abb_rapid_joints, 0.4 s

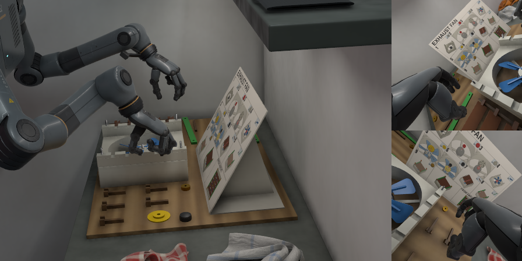R joints 22 39 -59 120 12 -85 70, 454 -76 133, -17 -3 -99, 99 -1 -17, 26, tips 17 17 108, 27 76 110, 6 44 75, -13 41 66. L joints -4 30 -1 118 38 -72 -10, 515 310 176, 3 0 -100, -92 40 -2, 43, tips 17 -17 124, 26 -77 125, 6 -77 124, -13 -40 67. Torso joints 789. Base. Camera 496 -1497 741, 5 93 -36, 100 -8 -5
T_ROB_R: MoveAbsJ [21.8,39.3,-58.9,119.8,12.0,-85.4,69.7], vmax, fine, tool0;
T_ROB_R: g_MoveTo 26.5;
T_ROB_R: Set_thumb [17.2,17.0,108.1];
T_ROB_R: Set_index [26.6,76.0,109.6];
T_ROB_R: Set_middle [5.6,43.9,75.1];
T_ROB_R: Set_ring [-13.1,40.6,66.4];
T_ROB_L: MoveAbsJ [-3.7,30.4,-0.5,117.6,38.0,-71.9,-9.8], vmax, fine, tool0;
T_ROB_L: g_MoveTo 43.5;
T_ROB_L: Set_thumb [16.8,-16.7,123.6];
T_ROB_L: Set_index [26.3,-76.7,124.5];
T_ROB_L: Set_middle [5.6,-76.7,124.4];
T_ROB_L: Set_ring [-13.1,-40.2,67.3];
Set_torso [788.9];
Set_base [0.0,0.0,0.0];

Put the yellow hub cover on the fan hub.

T_ROB_R: MoveAbsJ [13.1,47.6,-56.4,118.5,5.0,-70.8,71.3], vmax, fine, tool0;
T_ROB_R: g_MoveTo 23.5;
T_ROB_R: Set_thumb [17.2,19.9,107.6];
T_ROB_R: Set_index [26.7,74.4,108.8];
T_ROB_R: Set_middle [5.6,43.9,74.6];
T_ROB_R: Set_ring [-13.3,40.6,66.6];
T_ROB_L: MoveAbsJ [-3.8,30.4,-0.5,117.8,37.8,-71.8,-9.7], vmax, fine, tool0;
T_ROB_L: g_MoveTo 43.6;
T_ROB_L: Set_thumb [16.0,-16.8,123.4];
T_ROB_L: Set_index [26.2,-76.8,124.2];
T_ROB_L: Set_middle [5.6,-76.8,124.4];
T_ROB_L: Set_ring [-13.1,-40.2,67.4];
